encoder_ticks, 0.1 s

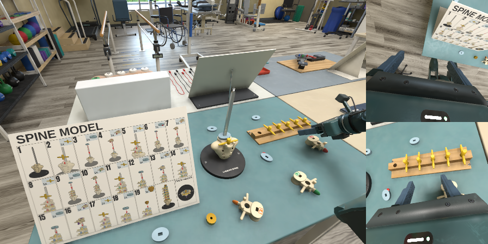R joints 62 93 -88 72 -43 33 -54, 443 -651 88, 68 7 -73, 10 -99 0, 68. L joints 148 60 -118 108 -57 105 -135, 361 299 380, 0 0 -100, 0 -100 0, 110. Torso joints 324. Base. Head -18 38. Camera 111 -27 525, 75 -24 -62, -31 -95 0
2756,3102,1052,2863,1556,2425,1429,68,3735,2734,710,3273,1401,3246,513,110,324,0,0,2048,1842,2480

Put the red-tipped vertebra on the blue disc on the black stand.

2736,3046,1035,2716,1685,2466,1297,68,3736,2734,710,3273,1401,3246,513,110,324,0,0,2048,1842,2480
